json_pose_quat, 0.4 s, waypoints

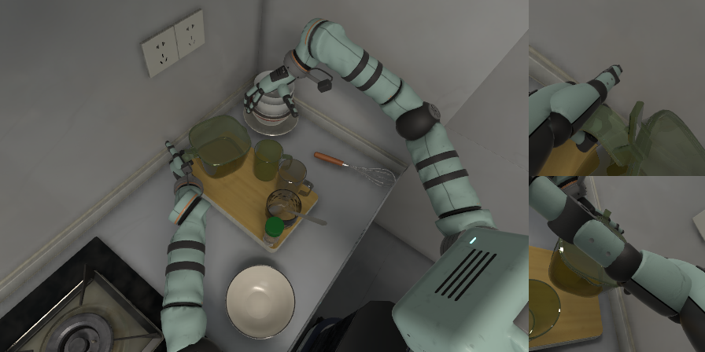R 680 -258 223, -1 0 -100, 70 71 0, 73, tips 103 4 28, 18 89 104, 3 90 105. L 780 -94 134, 24 -97 -8, -87 -25 44, 0, tips 54 -80 67, 19 -38 52, 4 -39 47. Camera 395 221 796, 26 -47 -85, -79 -60 9
{"right": {"position": [0.680, -0.258, 0.223], "rotation": [0.003, -0.380, -0.925, 0.001], "gripper": 0.073, "thumb": [0.103, 0.004, 0.028], "index": [0.018, 0.089, 0.104], "middle": [0.003, 0.090, 0.105]}, "left": {"position": [0.780, -0.094, 0.134], "rotation": [0.527, 0.665, -0.313, 0.426], "gripper": 0.000, "thumb": [0.054, -0.080, 0.067], "index": [0.019, -0.038, 0.052], "middle": [0.004, -0.039, 0.047]}}

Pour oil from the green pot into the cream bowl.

{"right": {"rotation": [0.002, -0.379, -0.925, 0.001]}, "left": {"position": [0.777, -0.068, 0.135], "rotation": [0.542, 0.664, -0.329, 0.396], "index": [0.019, -0.040, 0.047], "middle": [0.004, -0.042, 0.043]}}
